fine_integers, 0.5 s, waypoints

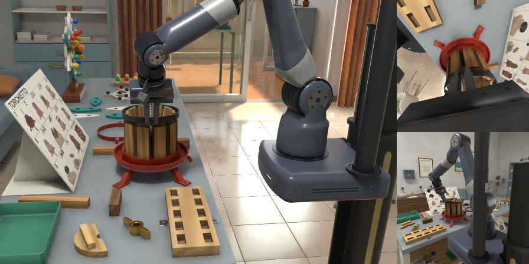R 496 -7 204, 0 -38 -93, 100 1 0, 12. Base. Camera 516 1128 587, -12 -93 -35, -99 12 2
49650,-677,20385,20002,20151,-3960,1162,0,0,0

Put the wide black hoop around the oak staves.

49669,-158,15297,19606,19712,-4480,41,4,-3,6
